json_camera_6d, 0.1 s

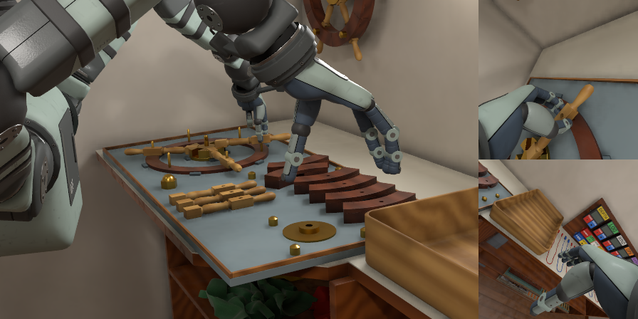R 98 7 686, 7 96 28, 98 -12 18, 81, tips 13 -10 103, 18 89 104, 3 90 105, -11 90 102. L 50 -53 1597, 12 97 19, -15 21 -97, 13, tips 13 -25 104, 20 -51 105, 5 -51 105, -8 -36 47. Base. Camera 438, -7 -96 -27
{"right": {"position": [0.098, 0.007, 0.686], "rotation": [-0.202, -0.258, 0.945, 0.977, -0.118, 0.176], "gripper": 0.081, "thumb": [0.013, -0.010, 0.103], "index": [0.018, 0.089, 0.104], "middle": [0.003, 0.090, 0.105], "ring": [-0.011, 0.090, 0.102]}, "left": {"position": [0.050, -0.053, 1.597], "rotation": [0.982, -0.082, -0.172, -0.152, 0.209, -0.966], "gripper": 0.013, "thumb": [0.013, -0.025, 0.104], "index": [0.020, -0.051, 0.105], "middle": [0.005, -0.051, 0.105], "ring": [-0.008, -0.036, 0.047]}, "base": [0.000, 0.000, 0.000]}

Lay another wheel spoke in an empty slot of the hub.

{"right": {"position": [0.098, 0.007, 0.686], "rotation": [-0.202, -0.258, 0.945, 0.977, -0.118, 0.176], "gripper": 0.081, "thumb": [0.013, -0.010, 0.103], "index": [0.018, 0.089, 0.104], "middle": [0.003, 0.090, 0.105], "ring": [-0.011, 0.090, 0.102]}, "left": {"position": [0.051, -0.047, 1.597], "rotation": [0.986, -0.058, -0.159, -0.140, 0.244, -0.960], "gripper": 0.000, "thumb": [0.014, -0.041, 0.099], "index": [0.018, -0.043, 0.102], "middle": [0.005, -0.044, 0.102], "ring": [-0.008, -0.035, 0.047]}, "base": [0.000, 0.000, 0.000]}
